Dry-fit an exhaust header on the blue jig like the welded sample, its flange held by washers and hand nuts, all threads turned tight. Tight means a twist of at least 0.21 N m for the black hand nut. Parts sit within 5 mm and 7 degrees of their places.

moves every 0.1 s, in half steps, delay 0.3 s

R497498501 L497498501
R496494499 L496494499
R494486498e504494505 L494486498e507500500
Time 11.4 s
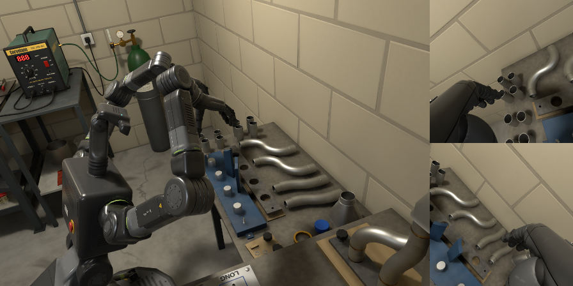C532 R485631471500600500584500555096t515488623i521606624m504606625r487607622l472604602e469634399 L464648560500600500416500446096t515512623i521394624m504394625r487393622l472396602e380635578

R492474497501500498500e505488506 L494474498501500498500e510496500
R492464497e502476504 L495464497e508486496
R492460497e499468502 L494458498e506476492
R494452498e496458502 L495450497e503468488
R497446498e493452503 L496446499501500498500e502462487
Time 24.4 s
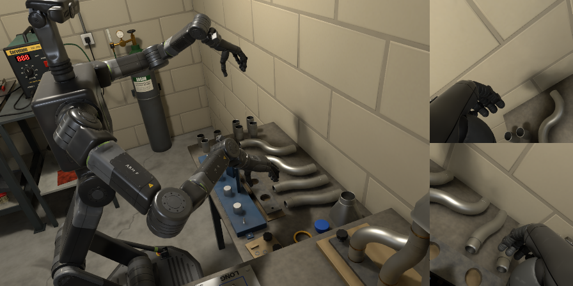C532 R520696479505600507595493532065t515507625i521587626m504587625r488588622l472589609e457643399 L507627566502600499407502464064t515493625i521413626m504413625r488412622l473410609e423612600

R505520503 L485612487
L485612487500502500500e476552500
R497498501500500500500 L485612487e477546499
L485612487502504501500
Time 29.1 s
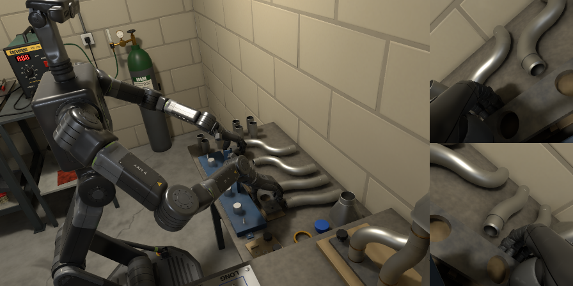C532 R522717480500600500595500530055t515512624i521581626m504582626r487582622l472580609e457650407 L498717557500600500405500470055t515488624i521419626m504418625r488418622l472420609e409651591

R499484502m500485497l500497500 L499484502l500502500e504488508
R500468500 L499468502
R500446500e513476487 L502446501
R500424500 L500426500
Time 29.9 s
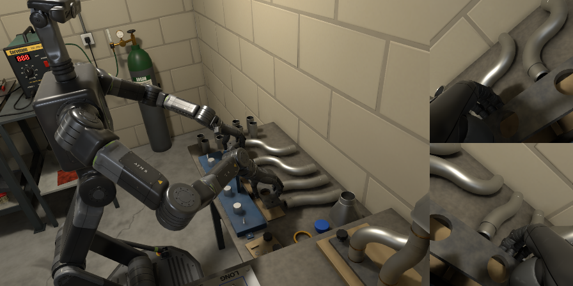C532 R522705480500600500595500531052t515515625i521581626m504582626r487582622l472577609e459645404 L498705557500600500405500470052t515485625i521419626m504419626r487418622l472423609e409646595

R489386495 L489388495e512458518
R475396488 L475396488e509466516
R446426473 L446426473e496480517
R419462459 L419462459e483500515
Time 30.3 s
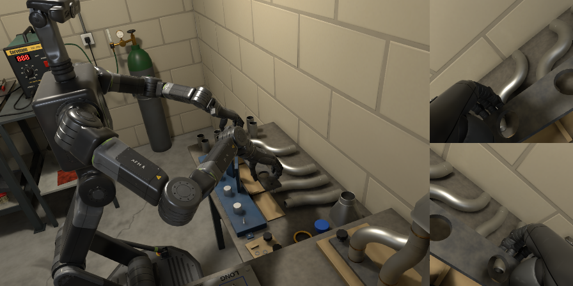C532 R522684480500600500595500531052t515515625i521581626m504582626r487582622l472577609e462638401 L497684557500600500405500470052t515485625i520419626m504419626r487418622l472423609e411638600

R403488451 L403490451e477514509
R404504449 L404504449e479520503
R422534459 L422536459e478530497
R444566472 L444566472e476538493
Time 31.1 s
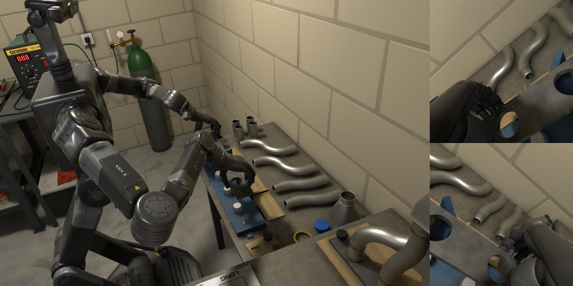C532 R496687466500600500595500531052t515515625i521581626m504581626r487582622l472577609e449635382 L472687543500600500405500470052t515485625i520419626m504419626r487418622l472423609e403644602

R496548499 L497550501t502458485e490518490
R497534501 L496536499e493514493
R497514501 L497514501e498506496
hold
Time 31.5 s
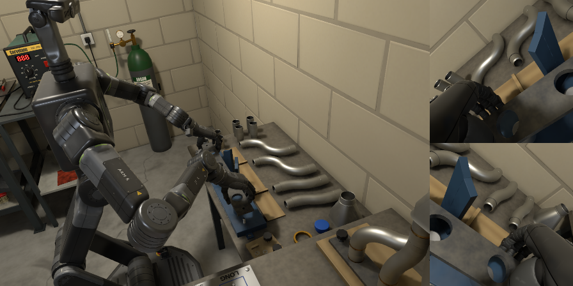C532 R496703466500600500595500531052t515515625i521581626m504581626r487582622l472577609e447640384 L472703543499600500405500470052t515485625i521419626m504419626r487418622l472423609e400649599

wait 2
R497492501
R497494501 L496494502
R497498501 L494496501
R494498501499500502500 L494500501499498502500
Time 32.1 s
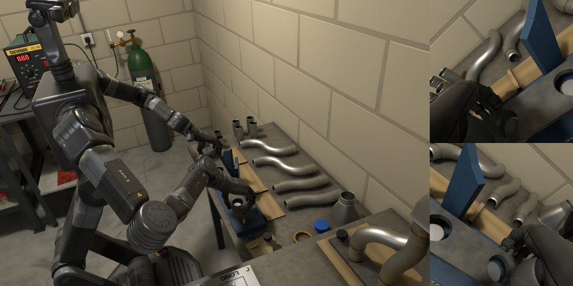C532 R496706466500600500595500531052t515515625i521581626m504581626r487582622l472577609e446641384 L472706543500600500405500470052t515485624i520419626m504419626r487418622l472423609e400650599

R496498499 L494500501
R496498499 L494498501499500502500
R496500499500502500500 L496498499
R496502499 L497502501
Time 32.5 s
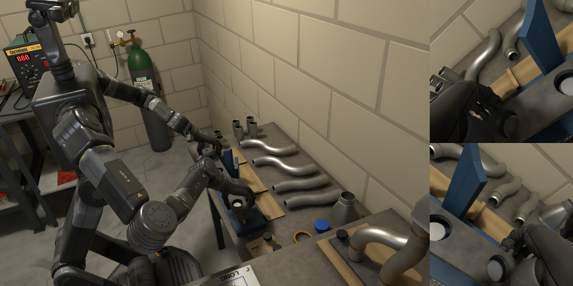C532 R496707466499600500595501531052t515515625i521581626m504581626r487582622l472577609e446642385 L471707543499600500405499469052t515485624i520419626m504419626r487418622l472423609e399651599

R497504501 L497504501
R499504502 L497504501
R499504502 L497506501
R497504501 L497506501
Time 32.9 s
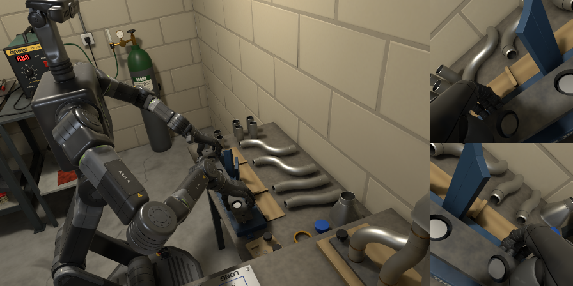C532 R495709466498600500595502531052t515515625i521581626m504581626r487582622l472577609e446643385 L471709543499600500405499470052t515485624i520419626m504419626r487418622l472423609e399651598

R497504501 L496506502
R497504501 L497504501
R497504501 L497504501
R497504501 L497504501
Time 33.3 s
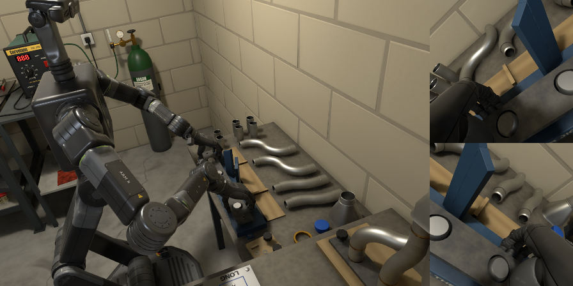C532 R495711466498600500595502531052t515515625i521581626m504581626r487582622l472577609e446644386 L471711543499600500405499470052t515485624i520419626m504419626r487418622l472423609e398652598

R497504501 L499504502
R497506501 L499504502
R497508501 L497504501
R497492501 L497492501
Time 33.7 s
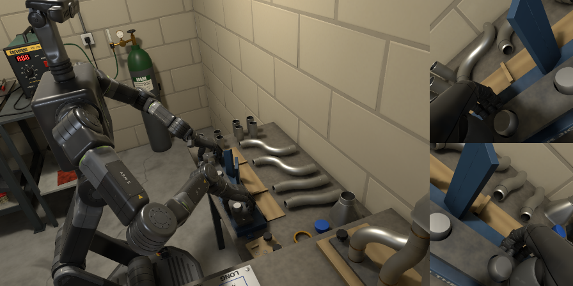C532 R496713466499600500595501531052t515514625i521581626m504581625r487582622l472577609e445645386 L471713543499600500405499470052t515485624i520419626m504419626r487418622l472423609e398653597

hold
hold
hold
hold
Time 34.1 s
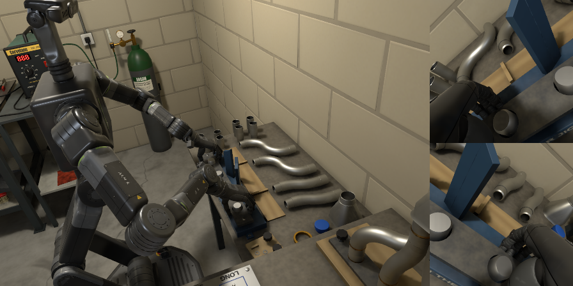C532 R495713466499600500595501531052t515514625i521581625m504581625r487581622l472577609e445645386 L471713543499600500405499470052t515486624i520419626m504419625r487418621l472423609e398653597

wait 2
L499494502
hold
R499498502t502534491i500483497m501490498r500495500 L499498502t502467492i500518498m501511498r500505500
Rt500512499i500494500m500496500r500498500 Lt500488499i500506500m500504500r500502500
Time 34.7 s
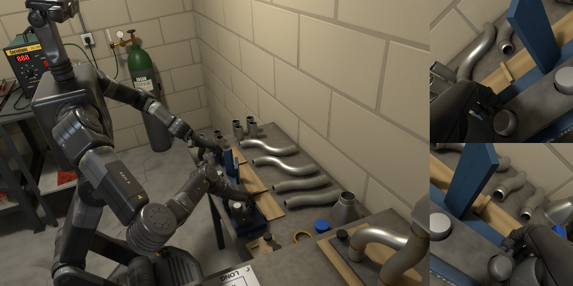C532 R495713466498600500595501531052t515514625i521581625m504581625r487581622l472577609e445645386 L471713543499600500405499470052t515486624i520419626m504419626r487418621l472423609e398653597

Rt500499500i500501500m500501500r500501500l500501500 Lt500501500i500499500m500499500r500499500l500499500
Rt500499500i500501500m500501500r500502500l500502500 Li500498500m500498500r500498500l500498500
Rt500499500i500502500m500502500r500503500l500503500 Lt500501500i500498500m500498500r500497500l500497500
Rt500499500i500502500m500503500r500503500l500503500 Lt500501500i500498500m500497500r500497500l500497500
Rt500495499i500506500m500506500r500505500l501504500 Lt500505500i500495500m500495500r500494500l500493500
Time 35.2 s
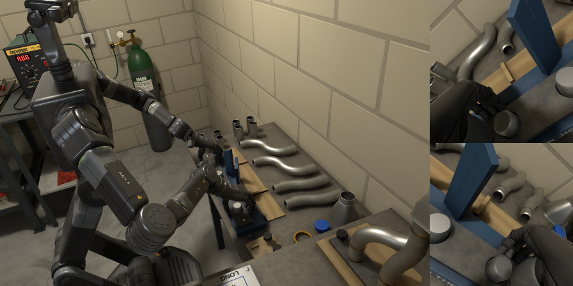C532 R496713466499600500595501530056t515511625i521582626m504582625r487582622l472578610e445645386 L471713543499600500405499470056t514489624i521418626m504417626r487418622l472422609e398653597

Rt500490499i500510500m500510500r500509500l500511499 Lt501510500i500490500m500490500r500490500l500489499
Rt500493500i500507500m500507500r501507500 Lt501507500i500493500m500494500r500493500
Rt500497500i500502500m500505500r501503500l500507499 Lt500503500i500498500m500498500r500498500
Ri500498500r500498500 Li500502500r500503500
Rt500502500 Lt500499500
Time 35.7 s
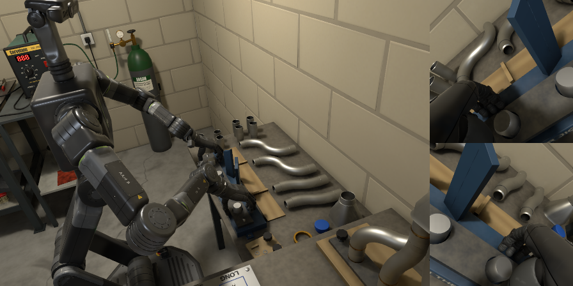C532 R495713466499600500595501530071t515504624i521590626m504590625r487590622l472587609e445645386 L471713543499600500405499470071t515495625i521410626m504410626r487409622l472412609e398653597

R498496499m501501500r500498500 L499496502
R500484500 L499484502
R500468500m500499500 L499470502
R499456502m500497500 L498454503m500501500
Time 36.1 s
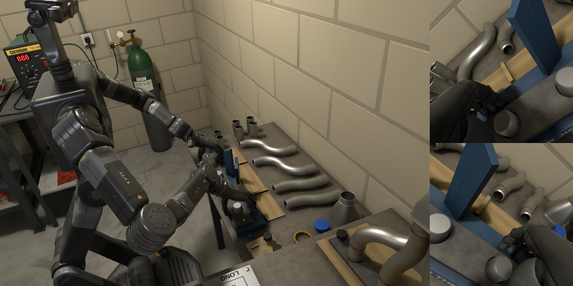C532 R495713466499600500595501530072t515504624i521590626m504593625r487590622l473591608e445645386 L471713543499600500405499470071t515496624i521410626m504409626r487410622l472409608e398653597

R499456502m500496500 L498444511500498500500
R499468502m500497500 L495444535501496498500
L492450562503494499500e479462541
L487454586504492498500e464454553
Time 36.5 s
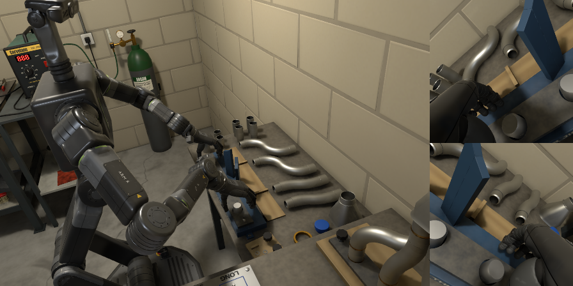C532 R496706466499600500595501530071t515504624i521589626m504590625r487590622l473591608e446642385 L471705544499600500405499469071t515496624i521410626m504410626r487410622l472409608e398651599

L487454597503492499500e456450554
L488454603501496498500e447448556
L492452601e445444552
L493448595499504502500e448440547
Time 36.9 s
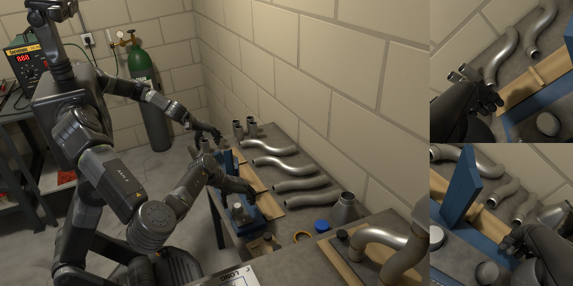C532 R496704466499600500595501530070t515504624i521589626m504589625r488590622l473591608e446641385 L469696559500600502406500465071t515496624i521410626m504410626r487410622l472409608e392643608

L498444588498506503500
L499448579498506503500
L499452569497506501500
L496462555
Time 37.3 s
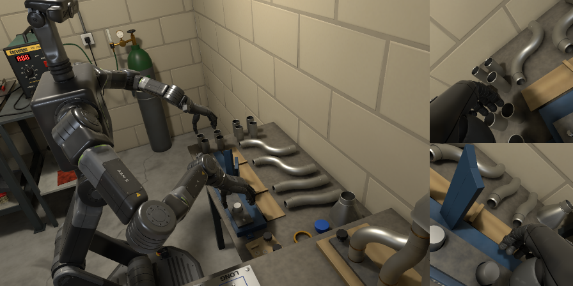C532 R495704466499600500595501530070t515504624i521589626m504589625r488590622l473591608e446642384 L468686578499600501406500466071t515496624i521410626m504410626r487410622l472409608e382631618

L497472544500502500500
L497484525
hold
L500496500
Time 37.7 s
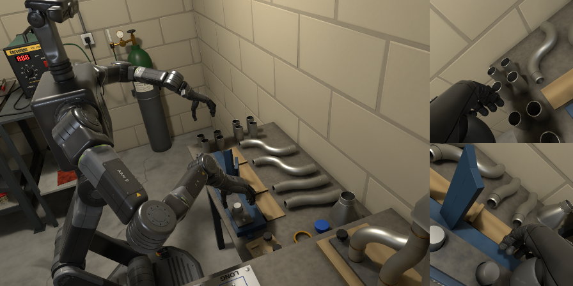C532 R495704466499600500595501530070t515504624i521589626m504589625r488590622l473591608e446642384 L467679590499600500405499469071t515496624i521410626m504410626r487410622l472409608e375624621

hold
hold
hold
L498500499
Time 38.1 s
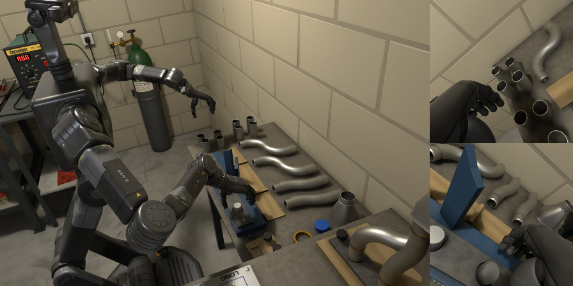C532 R496704466499600500595501530070t515504624i521589626m504589625r488590622l473591608e446642384 L467678591499600500405499469071t515496624i521410626m504410626r487410622l472409608e375623622

R501500498 L499500497
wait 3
R498498499 Lm500502499
Lt500504500i499496500m500515495r500507499l501501501
Lt500509500i497490499m501535480r501528490l502517502
Lt500514499i495486498m502540463r502547467l506544491
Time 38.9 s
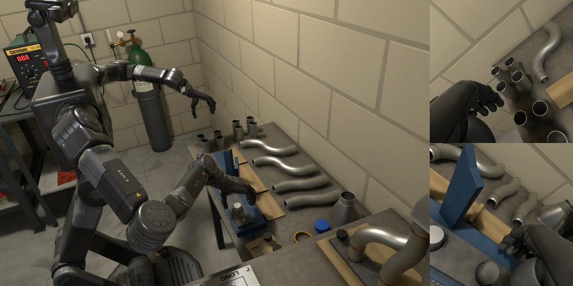C532 R496704466499600500595501530070t515504624i521589626m504589625r488590622l473591608e446642384 L467678591499600500405499469070t515496624i521410626m504411626r487410622l472409608e375623622

Lt500513499i496488498m502529459r503540452l507551466
Lr502519458l504531453
Lr501504479l501509463
Lt500501500m500501494l499498484
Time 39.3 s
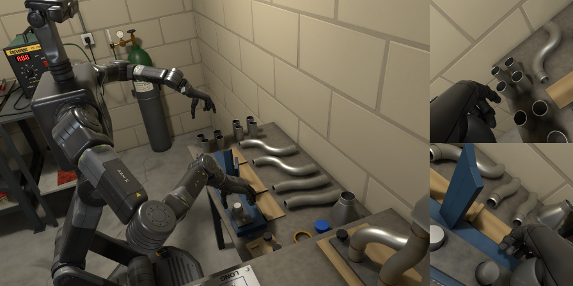C532 R496704466499600500595501530070t515504624i521589626m504589625r488590622l473591608e446642384 L467678591499600500405499469069t515509624i516396624m505453590r489456591l478452599e375623622

Lm500500495r500500498l501500497
Lr500499497l501500498
Rt500498500i499503500m500492498r500497499
Rt500492500i497509500m500470486r500477494l501489502 Lr500500498l500500498
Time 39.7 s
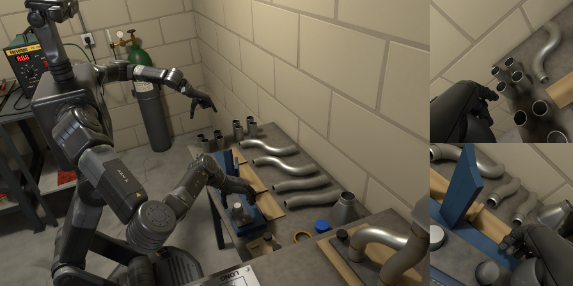C532 R496704466499600500595501530070t515504624i521589626m504589625r488590622l473591608e446642384 L467678591499600500405499469072t515513623i516394624m506456576r490460570l478461563e375623622

Rt500487500i495514499m501460468r501460477l504464496 Ll500500498
Rt501486499i496512498m502465456r502457455l507448473
Ri497507498m502483464r502474453l505461453 Lr500500499
Rm501495480r501490472l501485459
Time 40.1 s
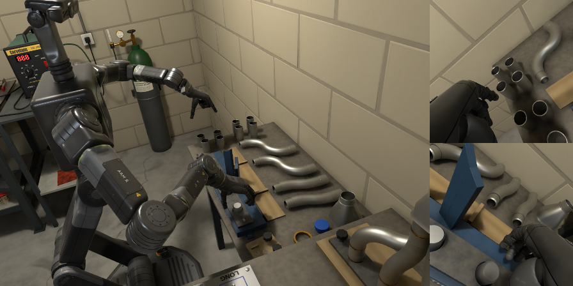C532 R496704466499600500595501530068t514497625i518599626m504560611r488566615l474577610e446642384 L467678591499600500405499469072t515512623i516394624m506456574r490459567l479461561e375623622

Rr501499491l499500477
Rr501500498l500501495
R501494498500498500500t500503501i500491502r500501496l501500496
R506482495499492502500t499509501i500486502
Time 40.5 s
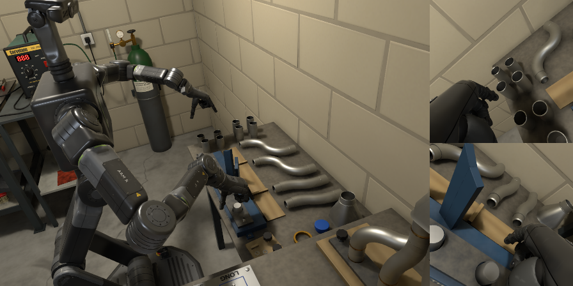C532 R496704466499600500595501530071t515488623i515606624m506544575r490540570l478539563e446642384 L467678591499600500405499469072t515512623i516394624m506456574r490460566l479461560e375623622

R513470487499486504500t499511501i500484498
R522462479498478506500t500512500i500488493
R528462466499472509500t500509497i500490486
R534468450499466509500t500510491i501489485
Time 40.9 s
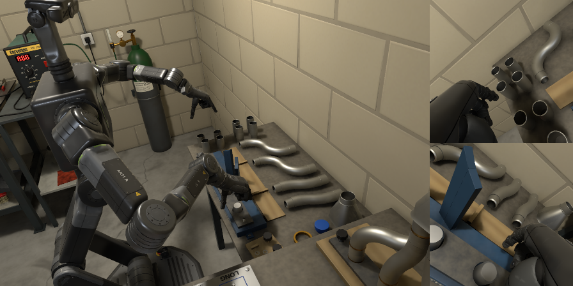C532 R497702465497600499594503535056t515496625i515591625m506544575r490541567l479539560e447639383 L467678591499600500405499469072t515512623i516394624m506456574r490460566l479461560e375623622

R536478437500462507500t500513483i501490489
R534492426500460507500t501510485i502490495
R526506419501460506500t501510490i501491499
R520522414502460501500t501510496i501493500
